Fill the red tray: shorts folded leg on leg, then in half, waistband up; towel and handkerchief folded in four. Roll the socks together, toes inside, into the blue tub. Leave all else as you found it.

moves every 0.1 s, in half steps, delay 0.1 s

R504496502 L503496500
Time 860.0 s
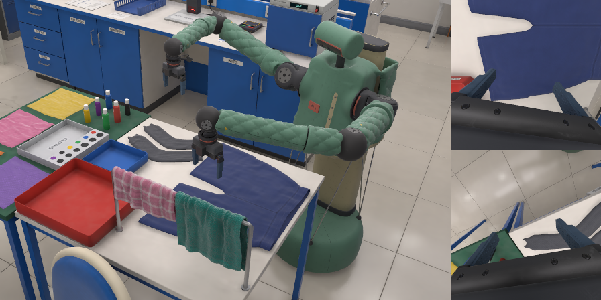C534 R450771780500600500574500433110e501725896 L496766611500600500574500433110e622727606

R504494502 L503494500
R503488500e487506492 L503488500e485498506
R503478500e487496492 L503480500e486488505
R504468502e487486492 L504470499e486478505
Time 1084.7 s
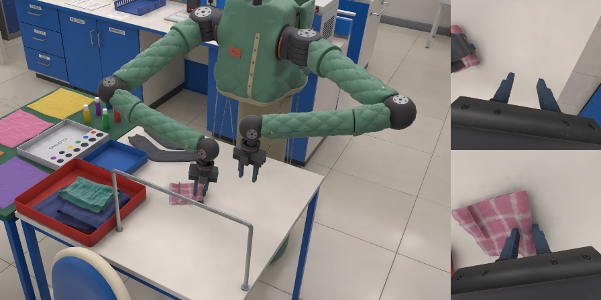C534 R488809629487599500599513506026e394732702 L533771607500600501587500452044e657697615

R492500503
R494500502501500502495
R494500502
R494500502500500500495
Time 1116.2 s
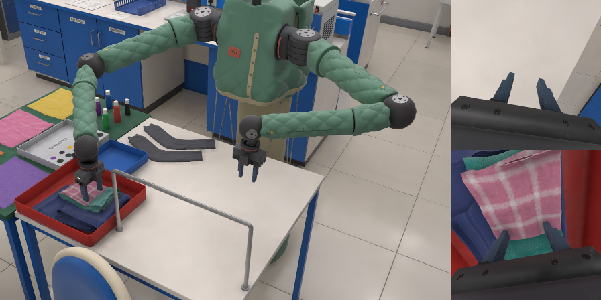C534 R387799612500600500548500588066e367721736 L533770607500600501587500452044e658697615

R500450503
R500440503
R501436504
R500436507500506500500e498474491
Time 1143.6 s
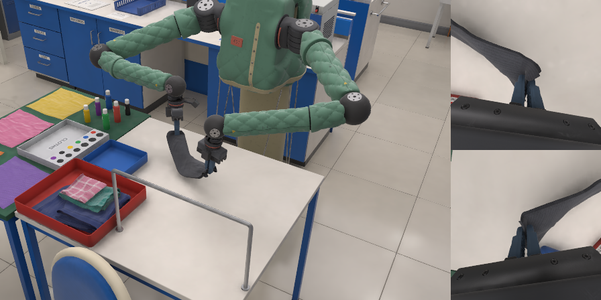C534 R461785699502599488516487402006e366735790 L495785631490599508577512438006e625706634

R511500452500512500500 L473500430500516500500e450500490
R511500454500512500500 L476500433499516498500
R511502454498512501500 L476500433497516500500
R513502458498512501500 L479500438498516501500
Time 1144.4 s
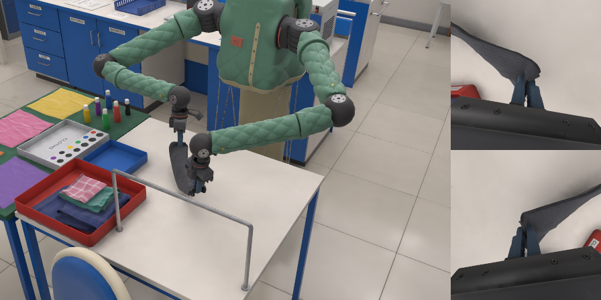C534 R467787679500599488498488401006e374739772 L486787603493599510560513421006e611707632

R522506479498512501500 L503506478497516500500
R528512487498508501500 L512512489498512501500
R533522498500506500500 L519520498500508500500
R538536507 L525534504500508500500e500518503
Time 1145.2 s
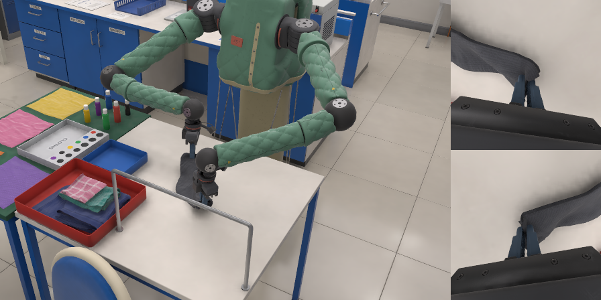C534 R480801678499599488492488401006e383749764 L495801602494599511550512414006e615713633

R526532508 L524532509
R519526508 L520524510
R511516504 L513516508
R505506504
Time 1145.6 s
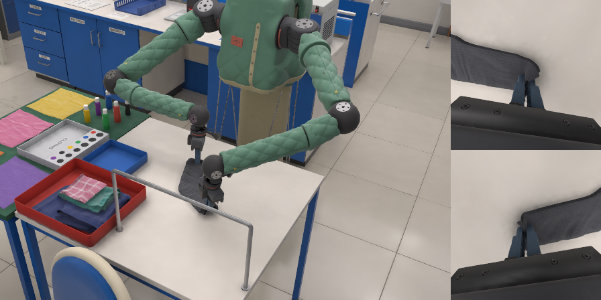C534 R484807679499599488491488401006e386753764 L499807603494599511550513414006e619715634

hold
L500496503
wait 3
L498496504
R497498502 L496496505
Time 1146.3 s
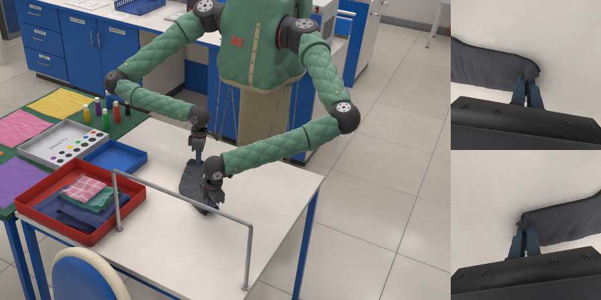C534 R485807679499599488491488401006e386754763 L499808604494599511550513414006e619716634

hold
hold
hold
R500496503 L502496499500500500503
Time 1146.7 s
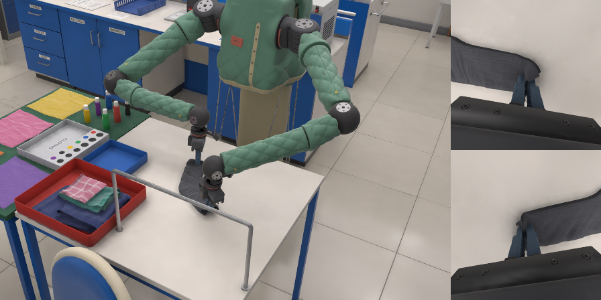C534 R484807679499599488491488401006e386753764 L499808604494599511550513414006e619716634

R500496503502500499500 L504496495500500500519
R498494501506500498500 L507494490
R498492501507500500500 L508492487499500498524
R499490498510502500500 L508490484e489498498
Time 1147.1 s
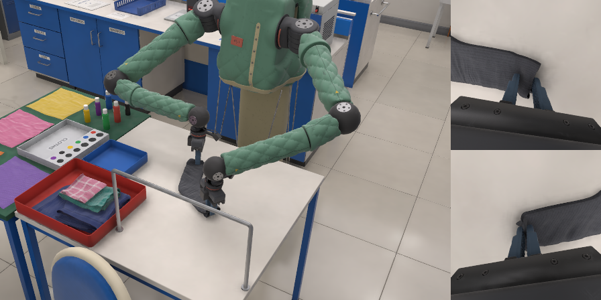C534 R484806679499600491491491401006e386753763 L500807601494599511550512414046e619715634

R499488498512502499500 L509488486500500500504e488496497
R499484496516500498500 L509478488
R498482494522500499500 L505470494
R497480490526502498500 L504458495
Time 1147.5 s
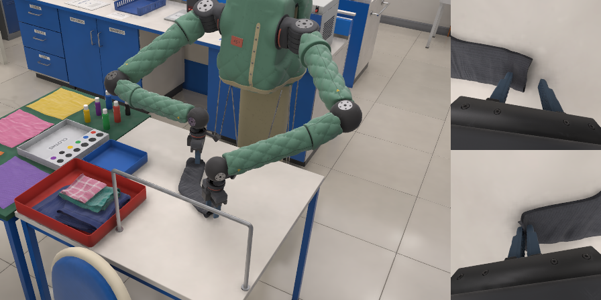C534 R484804678500600503491503400006e388752758 L502803599494599511550513414050e620713634

R498478487525502497500e520486460 L504448495
R496480485523500498500 L506446495497500500500
R498484484523500498500 L513448498496500498504
R499488486523502498500 L528452497495500496500
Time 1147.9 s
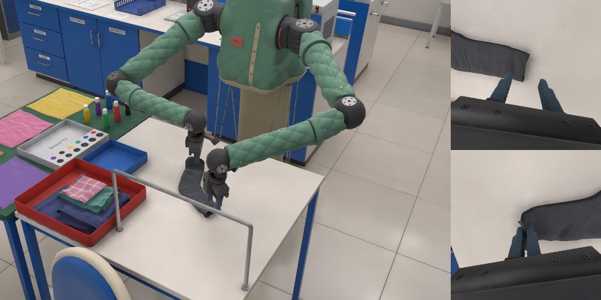C534 R483800674502598521490522403006e392749751 L504793597494599510550511414050e623708634

R498488484523502498500e521476457 L538448491495500496500
R497488482523502498500e516456451 L548452491495500496500
R496490481523502498500e516450448 L554456492495500496500
R497494482522500499500e520454450 L554458495495500496500e531480505
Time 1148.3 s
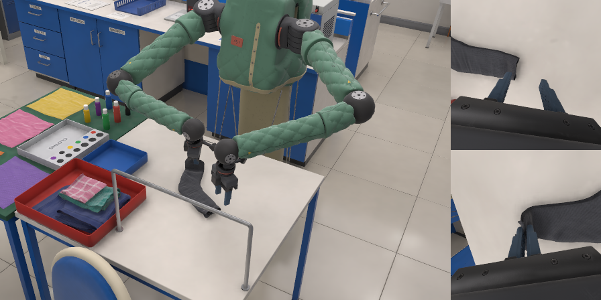C534 R483799669505591540489541409006e395741742 L515783594497600505550506414054e632703636

R497496482520500497500e523458453 L553462498495500496500e530482507
R497500482520502497500e525468457 L553464501495500496500e532486513
R496504481518502497500e530480460 L557468503496500498500e536490511
R497504482516500498500e533486461 L559472506496500498500
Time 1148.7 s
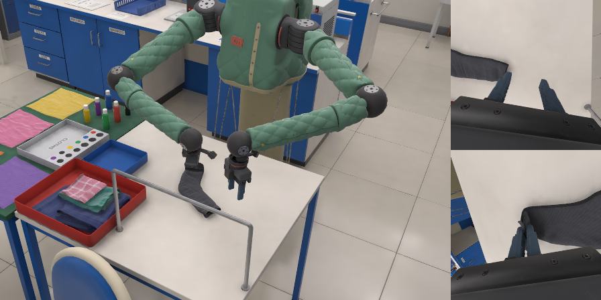C534 R482799665507585552490552415006e399734734 L525777594499600502550502413054e643698639

R496506485516500498500e534490462 L560474508496500498500
R498506487516500498500e534492465 L562478509498500497500
R499506488514500499500e533492468 L559480509
R498508491512500499500e532490469 L552484509
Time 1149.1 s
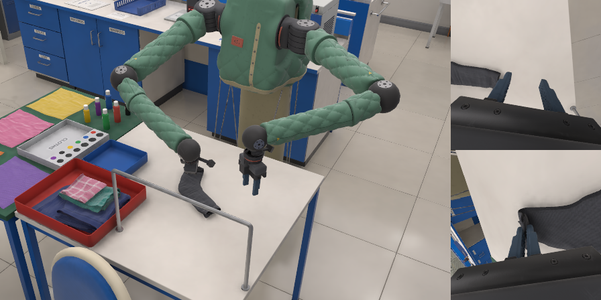C534 R482801662508578562490562422006e404730728 L539773595500600500550500413054e654696643

R498508494509500498500e527492475 L546486511
R496506495506500498500e523490478 L534490509
R496504498504500499500e522490479 L523492508
Re516496485 L511494504
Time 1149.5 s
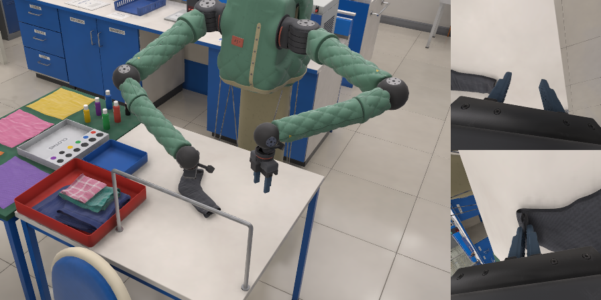C534 R481803660509575566491567426006e406727724 L546771596500600500550500413054e661695647

R501498502
hold
hold
R500498500496500501503
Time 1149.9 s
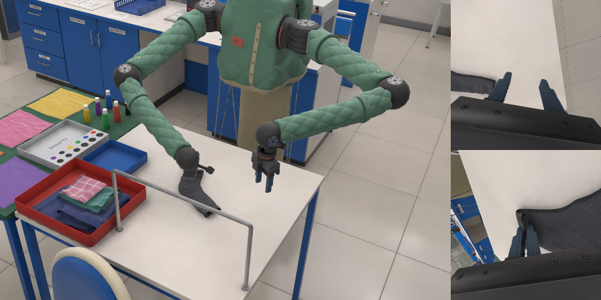C534 R482803660509575566491567426006e406727724 L547771596500600500550500413054e661695647

R499498496490500503518
R497496490482500503500
R496496485477502502521
R495498476472502503500
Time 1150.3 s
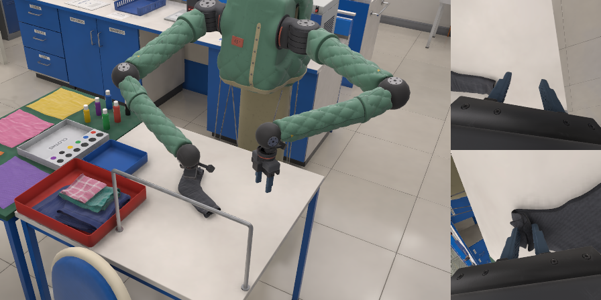C534 R481803657507582557489557419034e404725725 L547771596500600500550500413054e661695647

R495498469468500504506
R495498466465500503500e494486499
R497498465465500503507e492486503
R495498474467496502500e494492502
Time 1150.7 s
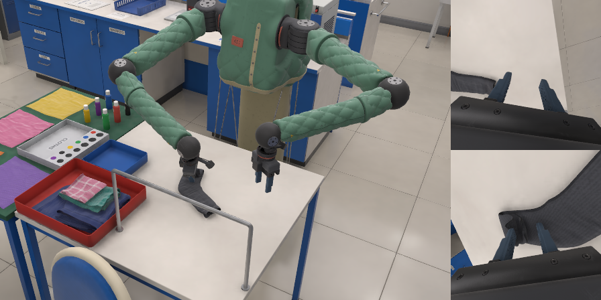C534 R480804650505593535488536407047e401721727 L547771596500600500550500413054e661695647

R496494485470492503509
R498486494471486501500
R500472500474480499508
R500464503477476499500
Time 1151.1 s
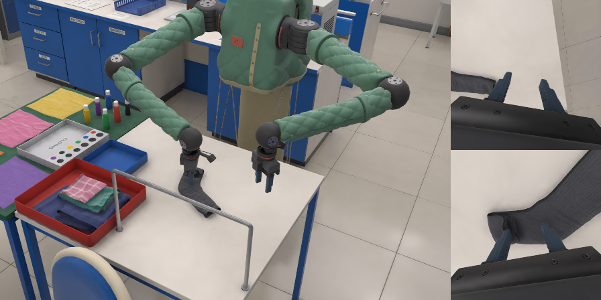C534 R480801647501599515497515401064e396718730 L547771596500600500550500413054e661695647

R500460503477474499507
R500468503478472501500
R499478506481472502505
R500484507485470504500e496484501
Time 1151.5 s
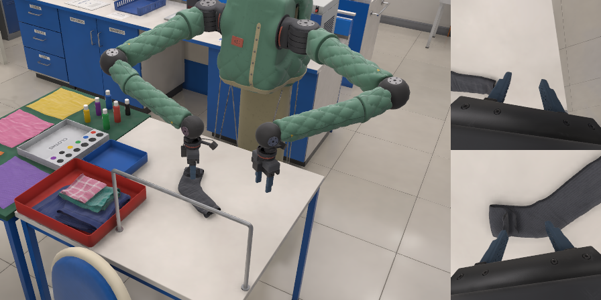C534 R480795648499600500517500402076e391714734 L547771596500600500550500413054e661695647

R500488510486470505504
R500492513486470508500
R502494519486470508505
R503492520488470507500
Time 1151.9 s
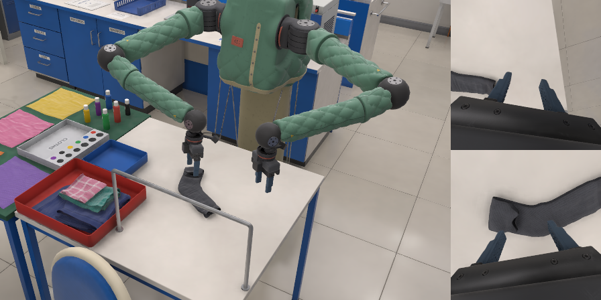C534 R480793650495599489539491408085e389710736 L547771596500600500550500413054e661695647

R501492522488470507505
R502494523486470508500
R503494525486470508505e490492510
R502496526488470507500e492490509
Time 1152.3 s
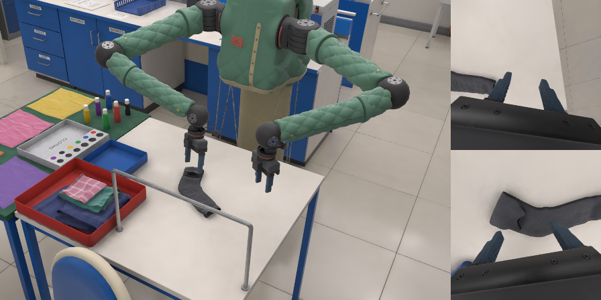C534 R481792655493597476562485423095e386707739 L547771596500600500550500413054e661695647

R502496526488470507504e490488510
R501496524488468507500e490496513
R501496522486470508500e490498513
R501498522484472512500
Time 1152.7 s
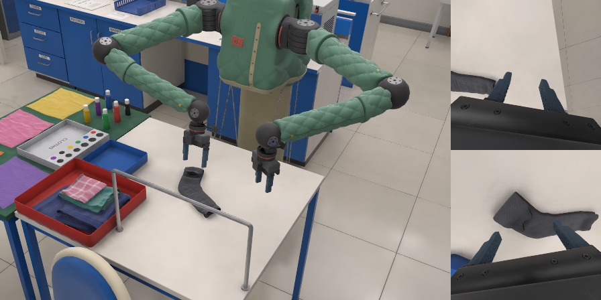C534 R481792659494594467577483438099e382705743 L547771596500600500550500413054e661695647

R501500522484474515504
R501502522483476518500
R499504523483478518500
R498506521483478518500
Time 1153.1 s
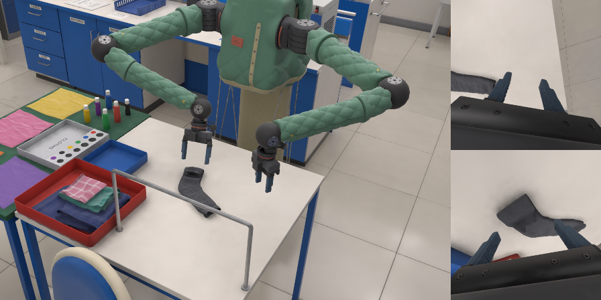C534 R482793663490588454588486455103e381704744 L547771596500600500550500413054e661695647

R499508523483476518504e498500501
R501510522482476516500e497500502
R501510522482476516500
R500510520485480516500
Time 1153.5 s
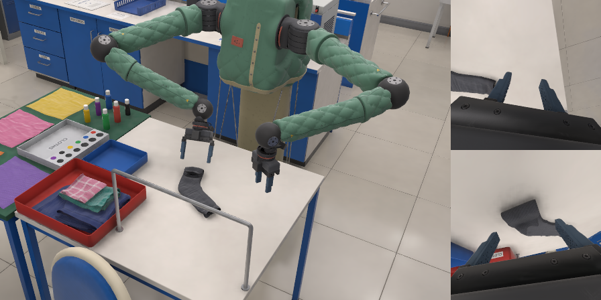C534 R482795667489580441596493473107e380704746 L547771596500600500550500413054e661695647

R499510518488482514500
R500506513490486510500
R498504511492490506500
hold
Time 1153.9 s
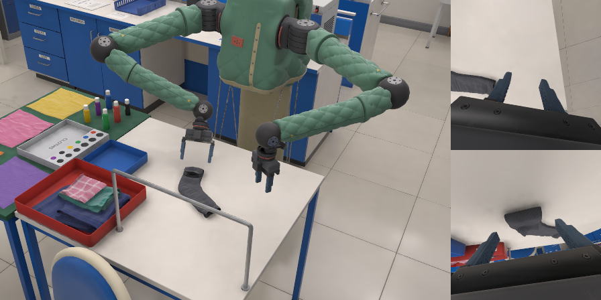C534 R482797670490574434599500484107e380706747 L547771596500600500550500413054e661695647

hold
hold
R499502498
R499508496498500501500
R498514491496500501500e510512490
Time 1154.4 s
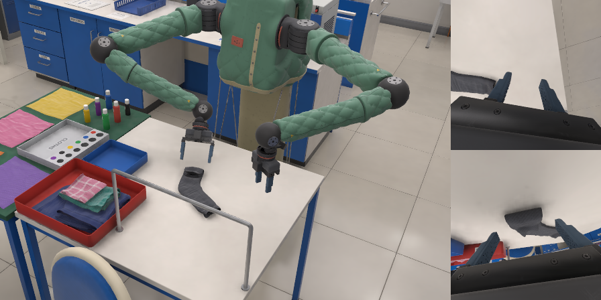C534 R482798669490574434599500485107e380707747 L547771596500600500550500413054e661695647

R499518488496502501500
R498522484493502500500
R497524482493500500496
R496524485494500502500
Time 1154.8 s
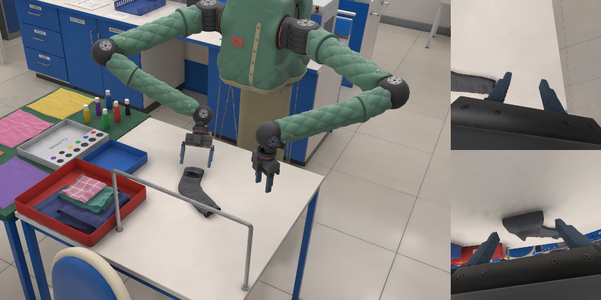C534 R481803666489571431599500484107e381712746 L547771596500600500550500413054e661695647

R497520490494500502494e511520492
R498516491e510516493
R499510496497500500500e506512495
R499504498497500500500e505508496
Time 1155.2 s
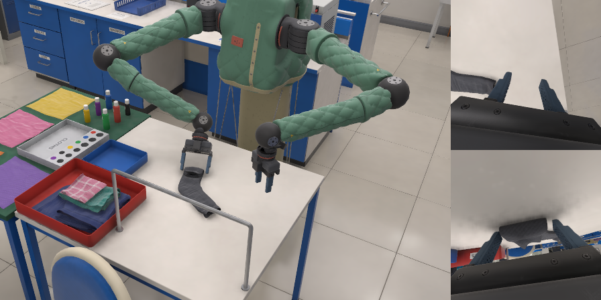C534 R481807663488569429599500484098e383715745 L547771596500600500550500413054e661695647

Re505504496
hold
hold
R500496503500500500481
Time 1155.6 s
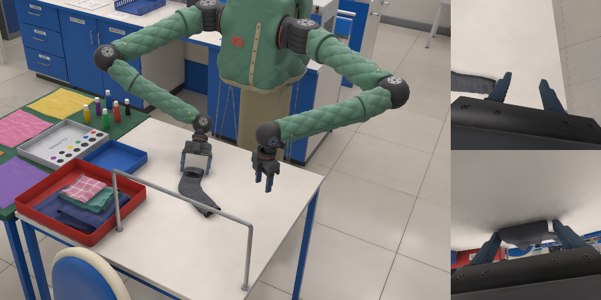C534 R481808663488568428599500484098e383715745 L547771596500600500550500413054e661695647

R500496503500500500462
hold
hold
R500496503
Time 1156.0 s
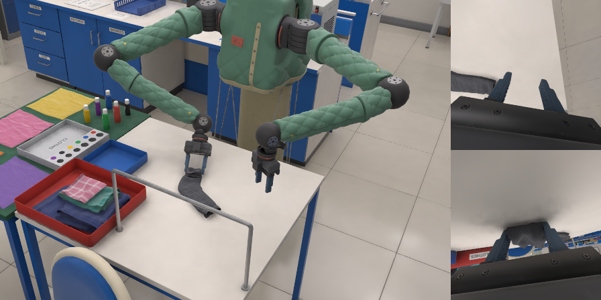C534 R481808663488568428599500484060e383715745 L547771596500600500550500413054e661695647

hold
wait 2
R500496503503502498500
R500494503509502498500
R498492501513500498500
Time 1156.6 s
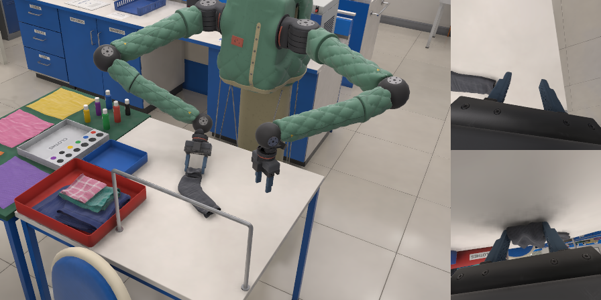C534 R481808663488570429599500483060e383714745 L547771596500600500550500413054e661695647

R500490500519498496500e505464484
R500490500525500497500
R499488498529500496500
R499486498531500495500
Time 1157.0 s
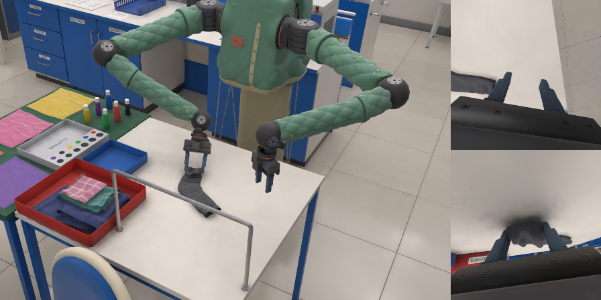C534 R481806662490580441599500483060e383706742 L547771596500600500550500413054e661695647

R499486498529500496500e514452475
R498486497529500496500e520456473
R499486496531500495500e520458473
R499486496531500495500
